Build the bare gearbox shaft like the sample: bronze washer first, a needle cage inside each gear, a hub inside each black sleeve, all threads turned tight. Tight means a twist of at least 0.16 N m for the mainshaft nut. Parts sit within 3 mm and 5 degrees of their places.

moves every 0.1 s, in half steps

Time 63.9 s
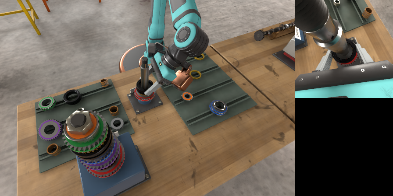C555 R499622349438576483474500597065

R501508501
hold
hold
R500502503500500500516
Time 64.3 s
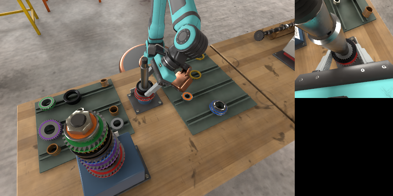C555 R499623349438576483474500596064

hold
hold
R500496503
R513490507
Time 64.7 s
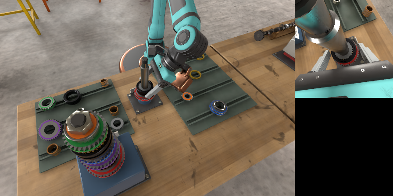C555 R499623349438576483474500596080

R535480513500500497500
R567472527501502493500
R593470545503502489500
R616478565506504480492
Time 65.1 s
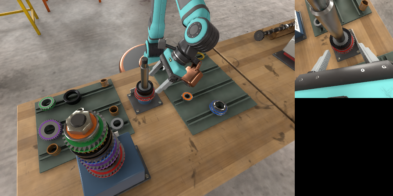C555 R510619354441579484474500597079

R630488579506504475500
R639498587508504469495
R642508590508504466500
R640514592508502466500
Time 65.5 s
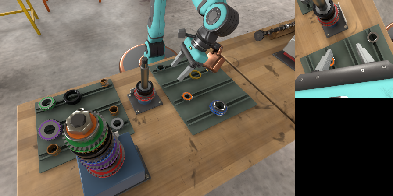C555 R534619368455589489477501597067

R640520592508504469500
R626522580507502473500
R602528565506502480500
R567528544
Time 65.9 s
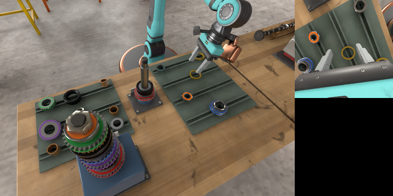C555 R555624381468594492478500597067

R535522524501502493500
R513512510
hold
R500500503
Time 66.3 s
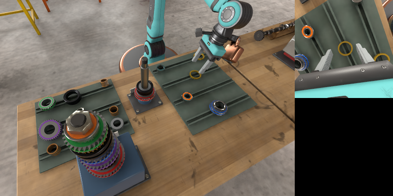C555 R558626383470595493478500598067

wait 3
R499498501
R497498500
hold
hold
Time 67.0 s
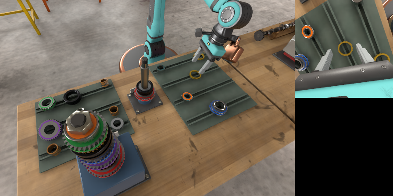C555 R558626383470595493478500598067

hold
R499516501500500503500
R499538501
R499556501
R499556501
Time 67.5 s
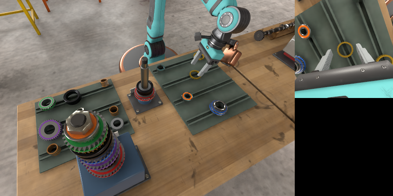C555 R558632382469595493478500598067

R500544503
R500530503
R500516503
hold
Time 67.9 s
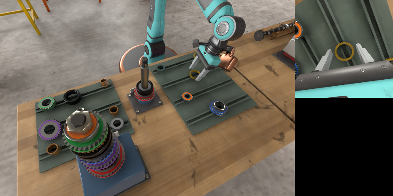C555 R558639383469595493478500598067

hold
hold
R500498500500500500495
hold
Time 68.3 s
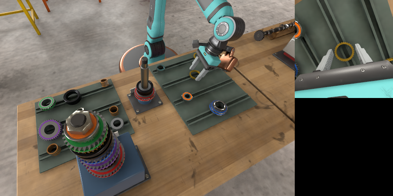C555 R558639383469595493478500598062

R499498501500500500495
hold
R499498501500500500495
hold
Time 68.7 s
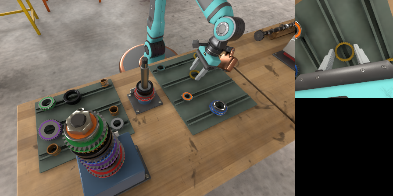C555 R558639383469595493478500598054

R500498500500500500495
hold
R499494501500500500495
R497472500
R493444496
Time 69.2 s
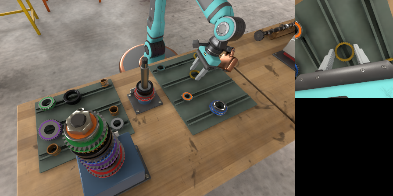C555 R558638382468595493478500598054

R482414487
R466396477
R445386465
R428384456499502501500
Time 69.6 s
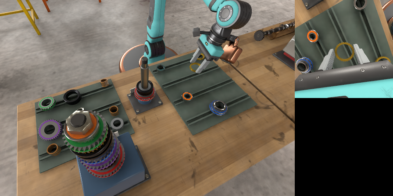C555 R553622379469595493478500598054

R412386449
R405392448499504501500
R399396448
R397400448
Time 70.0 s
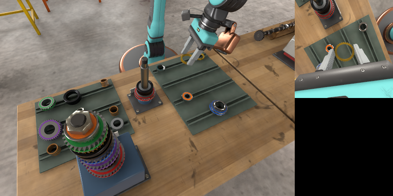C555 R537603370469595494480500598054

R391404448500502503500
R388410445
R385420442500504503500
R384430438
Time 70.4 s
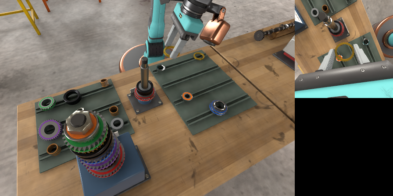C555 R518587360469595494481500598054

R391452442
R405472448
R429492461499500501500
R453498473
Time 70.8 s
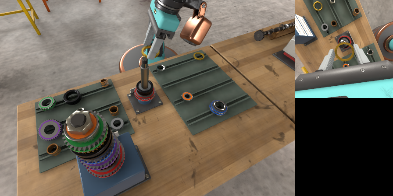C555 R501581350468595494482500598054

R476502487
hold
hold
hold
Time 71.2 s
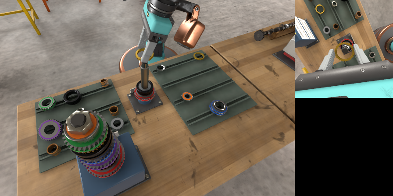C555 R497581348468595494482500598054

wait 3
R503496503
hold
hold
R501514504
R503532506
R503550506
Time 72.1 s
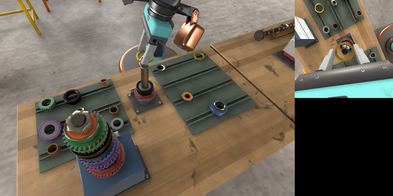C555 R498584348468595494482500598054

R503556503
R501562501500500503500
R501566501499500507500
R501568504496500518500
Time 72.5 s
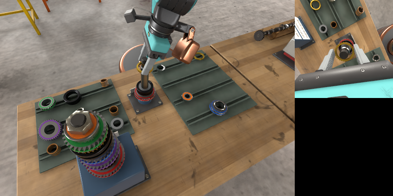C555 R498596348465594494482500598054

R503566503493500530500
R503568503493500533500
R503572503494500528500
R501570504497500517500
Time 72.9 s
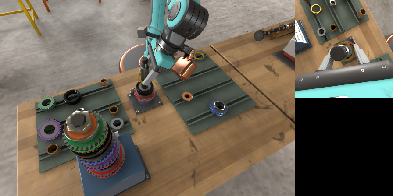C555 R498607348451587491482500598054

R501562504
R500548503
R500536503
R500520503
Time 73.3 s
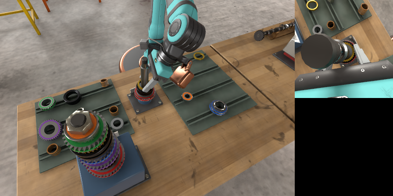C555 R498618349448585491482500598054

hold
hold
hold
R501500501500500500516
hold
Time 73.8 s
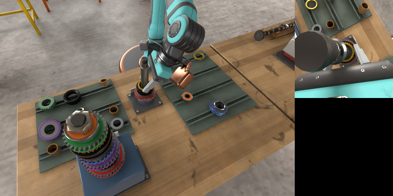C555 R498618349448585491482500598057

hold
hold
R508490506
R525482511
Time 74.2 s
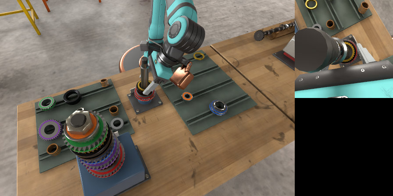C555 R498619349448585491482500598070

R541472521496500499500
R548466537494500497500
R541466555492498494500
R527472572490498493500
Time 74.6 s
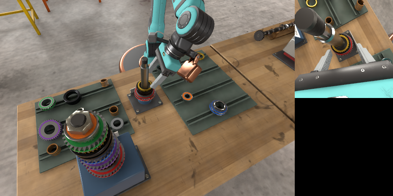C555 R505614354449585488482503598070

R500480588487498490495
R472490599484498487500
R439498601482498484495
R413506594477498483500
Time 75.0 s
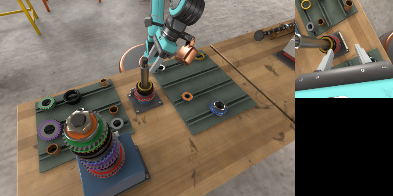C555 R502612370455587480481513597060

R394514575476496482495
R379520554475496483500
R370524531476496485495
R366526510475498486500
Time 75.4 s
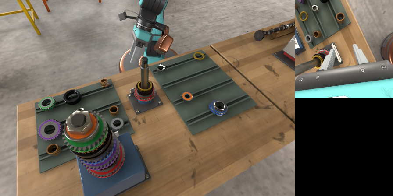C555 R482615380465587466481529594050

R366530490477498486500
R364534475479498487500
R378536466483498492500
R404536463486498494500
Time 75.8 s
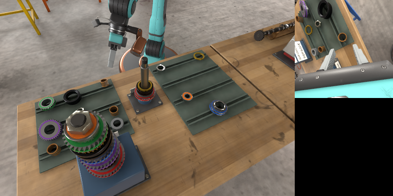C555 R459621377473585454483542589050

R439530470
R469520480
R490510490
hold
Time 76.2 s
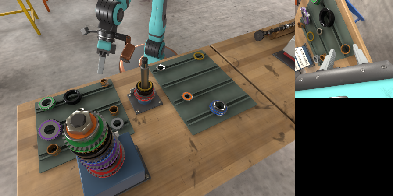C555 R451626373474583451483546587050

hold
hold
R504516493507500504500
R507534484513500507500
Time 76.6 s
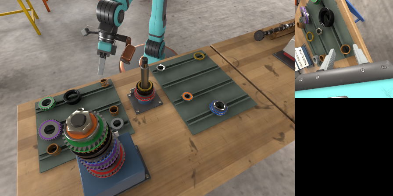C555 R452627372473584453482544588050

R510550479513500507500
R510550479
R508540486
R507528490
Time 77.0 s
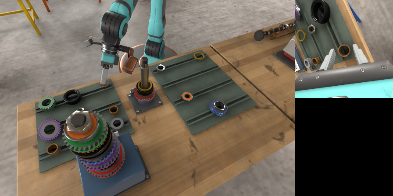C555 R453636368471585457482539590050

R504512496500500500500
R503504500
hold
hold
R501496501500500500492
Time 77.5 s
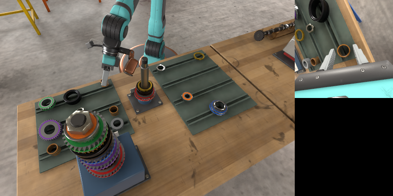C555 R453637368471585457482539590050

hold
R501498501500500500492
hold
R500498503500500500492
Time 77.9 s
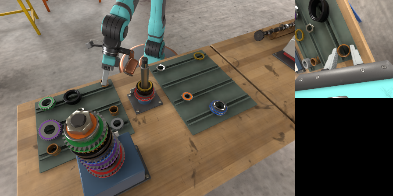C555 R453637368471585457482539590033

hold
hold
hold
R501482504500500500492
R503458508
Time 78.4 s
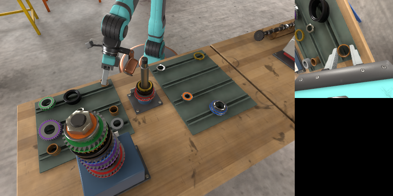C555 R453636368471586457482539590033

R510426510504496501500
R521398507510492504500
R538380496516488507500
R554370486518486510500
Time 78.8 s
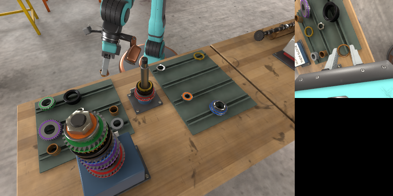C555 R457619368471587461476533591033

R566368476520482511500
R573370469521480513500
R579374463523480514500
R583380459521480516500
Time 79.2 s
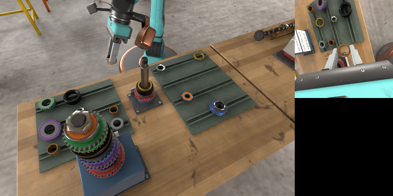C555 R470597362468590469464518591033

R593390455521480516500
R605402452518482516500
R609424450516484516500
R606448453513488513500
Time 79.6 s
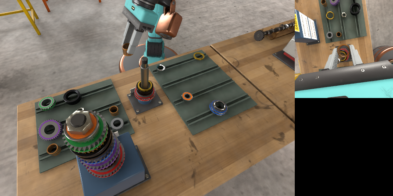C555 R488581354462589476453504588033

R588472463509490508500
R564490473
R538498484
hold
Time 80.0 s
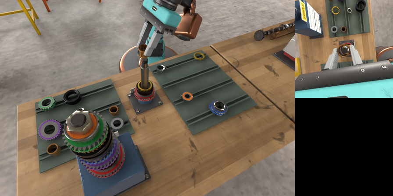C555 R499579349460589477450500587033

hold
hold
hold
R501516504499500501500
R501534504
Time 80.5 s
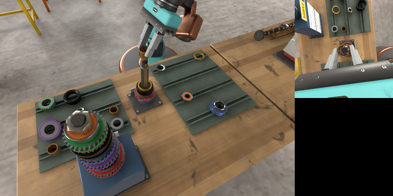C555 R499580348461589477450500587033

R503550503500500503500
R503554503
R501550501
R500546503
